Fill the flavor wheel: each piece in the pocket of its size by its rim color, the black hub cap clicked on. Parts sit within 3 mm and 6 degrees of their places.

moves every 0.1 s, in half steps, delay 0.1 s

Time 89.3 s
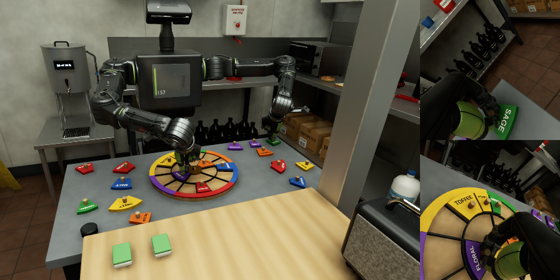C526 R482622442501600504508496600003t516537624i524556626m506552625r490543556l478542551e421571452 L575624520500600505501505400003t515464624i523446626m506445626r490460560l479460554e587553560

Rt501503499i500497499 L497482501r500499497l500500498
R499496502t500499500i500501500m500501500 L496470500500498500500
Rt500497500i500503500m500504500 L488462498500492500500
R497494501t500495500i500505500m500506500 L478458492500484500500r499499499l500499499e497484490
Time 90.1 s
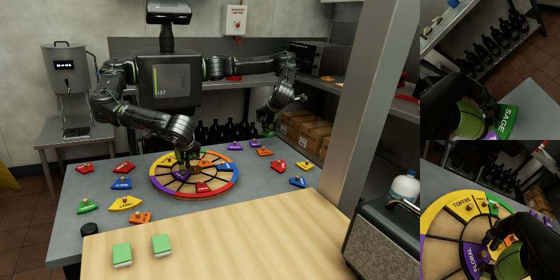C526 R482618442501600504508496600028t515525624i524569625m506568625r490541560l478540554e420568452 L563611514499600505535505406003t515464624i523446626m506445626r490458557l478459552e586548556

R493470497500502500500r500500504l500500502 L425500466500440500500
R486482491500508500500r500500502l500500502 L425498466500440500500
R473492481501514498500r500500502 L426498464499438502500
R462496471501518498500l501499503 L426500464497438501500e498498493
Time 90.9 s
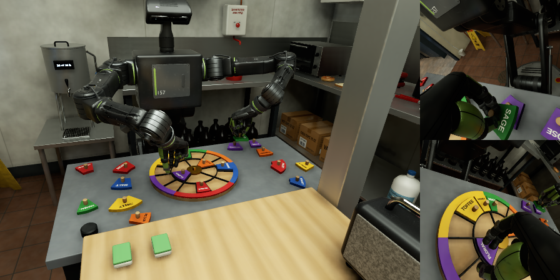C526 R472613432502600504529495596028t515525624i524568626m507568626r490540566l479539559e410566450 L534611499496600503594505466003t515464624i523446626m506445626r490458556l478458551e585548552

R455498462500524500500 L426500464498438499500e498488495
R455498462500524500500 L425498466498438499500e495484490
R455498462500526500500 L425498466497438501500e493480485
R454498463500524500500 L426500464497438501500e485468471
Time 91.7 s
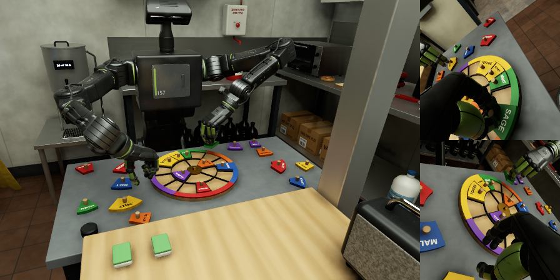C526 R453613416504600504560495579028t515525624i524568626m507568626r490540566l479539560e396567450 L503611483496600498586504552003t515464624i523446626m506445626r490458556l478458551e578534542

R483498489500508500500 L476500489498478499500e444432462
R486498491500508500500 L479498492500480500500
R487496489500508500500 L478498496502482501500e457462473
R482498487499510502500 L477498493502482501500e477492476
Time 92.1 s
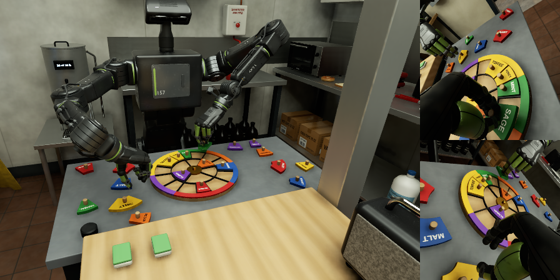C526 R449613412504600504566494575028t515525624i524568626m507568626r490540566l479539560e394566451 L498611480496600497576505564003t515464624i523446626m506445626r490458556l478458551e566517533

R474498479499514502500 L477504487506480500500e483504470
R469498474500518500500 L479510488513482499500e477504464
R475498480500514500500 L488518493518490498500e469496463
R485500490500508500500 L496522499518498498500e471496468
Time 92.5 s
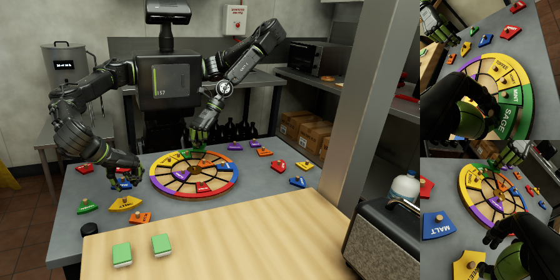C526 R444614407504600504574495567028t515525624i524568626m507568626r490540566l479539560e392566451 L493613478497600504567499574003t515464624i523446626m506445626r490458556l478458551e561517527

R493500497 L500518500513500500500e489510479
R497500501500502500500 L501512503508500501500e504520489
L501506503
R503496503
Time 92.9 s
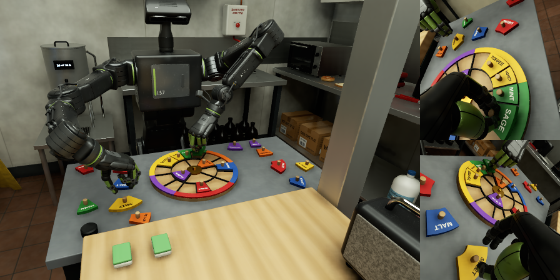C526 R442614406504600504576494565028t515525624i524568626m507568626r490540566l479539560e392566451 L493617478497599513567492574003t515464624i523446626m506445626r490458556l478458551e558518522

L499498502500500500500
hold
hold
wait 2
R502496505 L502500505
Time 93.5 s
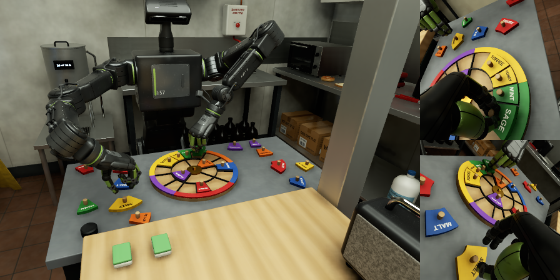C526 R442614406504600504576494565028t515525624i524568626m507568626r490540566l479539560e392566451 L493617477497599514567492574003t515464624i523446626m506445626r490458556l478458551e558518522

L504500506
Lt500488496i499506498r500499500
R501498503
hold
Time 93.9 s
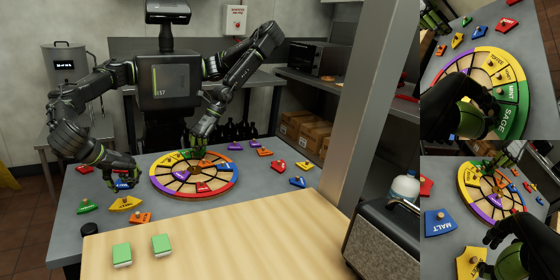C526 R442614406504600504576494565028t515525624i524568626m507568626r490540566l479539560e392566451 L494617478497599514567492574003t515463624i524446626m506445626r490457556l478458551e559518522

hold
R499516502t500505500i500494500m500494500 L497502501498498499500e496502494
R499534502 L493506502496496500500e495504492
R499540502i500493500m500494500 L493510502e504516491
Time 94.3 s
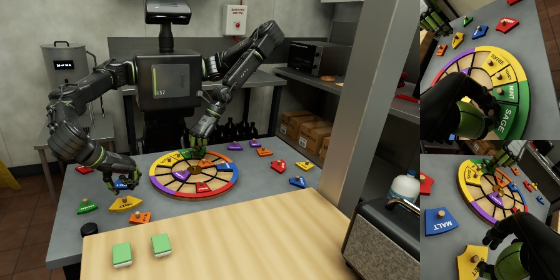C526 R442616406504600504576494565023t515527624i524566626m507566626r490540566l479539560e392567451 L493618478497599513566492574003t515463624i524446626m506445626r490457556l478458551e558518522

R499534502t500504500i500493500m500494500 L497508501e511520493
R499524504t500504500i500494500m500494500 L501504498e510518495
R500514504i500493499m500494499 L500502494e506514496
Rt499504500i500493499m500494499 L498500493e504514495
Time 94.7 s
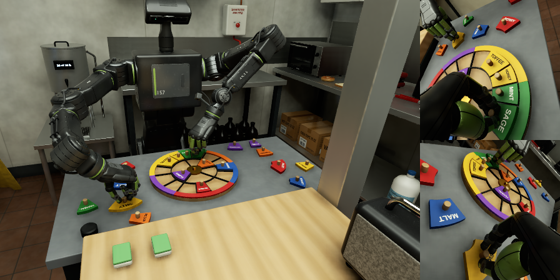C526 R442624406504600504576494565010t516532624i524558626m507558626r490540566l479539560e393570451 L493619477497599512566493575003t515463624i524446626m506445626r490457556l478458551e560522521

Rt499504500i500494500m500494500 L500500494498500499500e509516499
Rt500499500i499500500 L500502500489500500500e525528507
Rt501504499i499499499m500499499 L499506508478502500500
Rt501510497i499497498m499498498r500500497l500500498 L501506509476500502500
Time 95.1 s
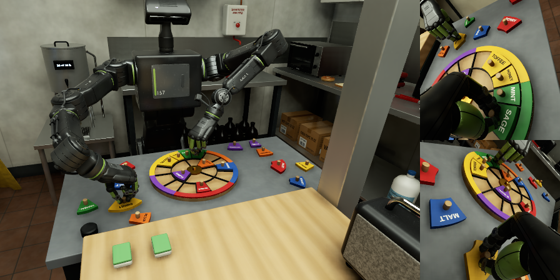C526 R442624406504600504576494565007t515532625i524554626m507554626r490540566l479539560e393571451 L493620476497600507566497575003t515464625i524447625m506446625r490457556l478458551e563526521

Rm499499498 L502506507480500503500
R499498502t501510497i499495498m499497498r500500497l501500497 L500504506487500501500
Rm500496498r500500497l501501497
Rt501508498i499494498r500500497
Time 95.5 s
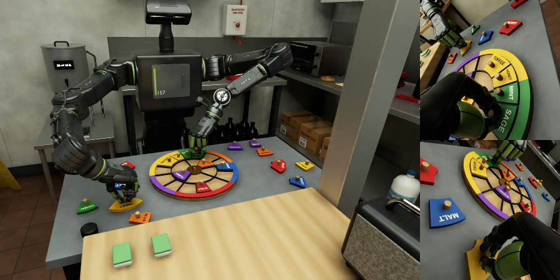C526 R442624406504600504576494565004t515535624i524554625m506554625r490540563l479539557e393571451 L493621477496600494566507575003t515464624i524447626m506445625r490457556l478458551e572537525

Rr500500497l500500498
Rr500500497l500500498
Rt501509497l500500498
Rr500501497l500501498
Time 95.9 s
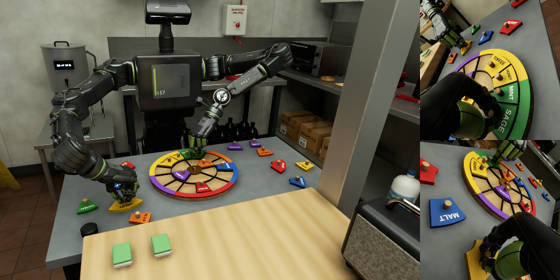C526 R442624406504600504576494565004t515535624i524553625m506554625r490540560l479540554e393571451 L493621477496600494566507575003t515464624i524447625m506445625r490457556l478458551e572538526

Rt501510497l500501498
R500498500m500495498
Rr500501499l500501499
R499498502l500501499
